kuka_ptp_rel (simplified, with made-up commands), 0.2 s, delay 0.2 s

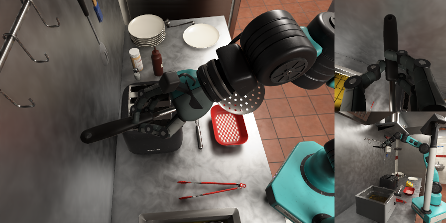R joints -45 14 57 -9 50 71, 420 441 1458, 54 67 -51, 84 -43 33, 14, tips 0 -13 122, 19 -1 118, 0 16 124, -19 0 119. Camera 240 542 1792, 40 -35 -85, -74 -67 -7

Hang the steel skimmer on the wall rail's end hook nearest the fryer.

PTP_REL {A1 -1.76, A2 1.99, A3 -3.98, A4 4.26, A5 -1.41, A6 4.04}
GRIP(0.1)
